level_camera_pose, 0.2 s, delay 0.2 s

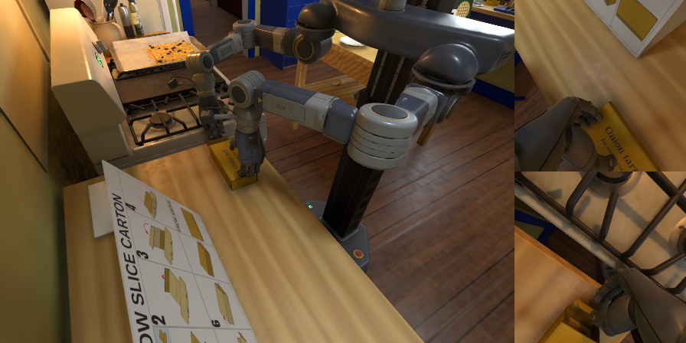R -141 564 763, 38 56 -73, -26 83 50, 12, tips 15 33 124, 21 60 125, 4 61 125, -13 61 122, -27 63 109. L -50 522 591, -30 79 54, -36 -61 71, 60, tips 15 -9 124, 21 -84 126, 4 -85 125, -13 -85 122, -28 -87 109. Base. Camera 1499, 1 69 72, 100 -2 0
R465641441538556427474583550012t500500500i500500500m500500500r500500500l500500500 L488631398470579554464439571060t500500500i500500500m500500500r500500500l500500500 B500500500

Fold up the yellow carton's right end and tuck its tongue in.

R466643438538556427474583550013m499500500l500499500 L488633398471578555464438570073i501482498m501493501r500501500
